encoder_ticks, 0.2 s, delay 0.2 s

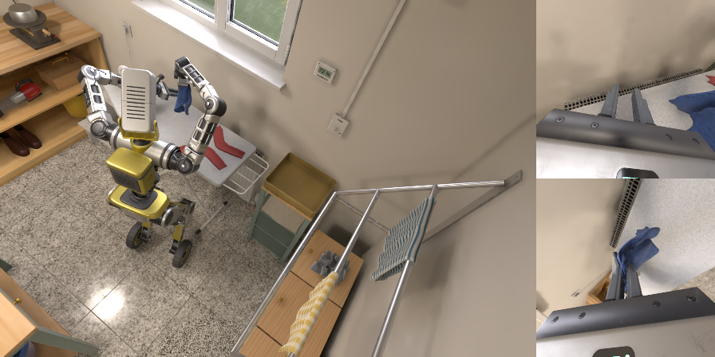R joints 140 11 -111 78 -54 68 126, 484 38 1154, 39 27 -88, -80 -37 -47, 6. L joints -58 136 38 100 -50 -3 -25, 597 156 958, 70 -56 -45, -66 -74 -10, 24. Torso joints 330. Base. Camera -681 -676 2195, 60 6 -80, 33 -93 18
3638,2170,790,2938,1435,2821,3483,6,1392,3594,2481,3186,1476,2013,1759,24,330,0,0,2048

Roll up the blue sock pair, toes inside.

3655,2202,820,2898,1408,2816,3387,0,1392,3594,2481,3186,1476,2013,1759,24,330,0,0,2048
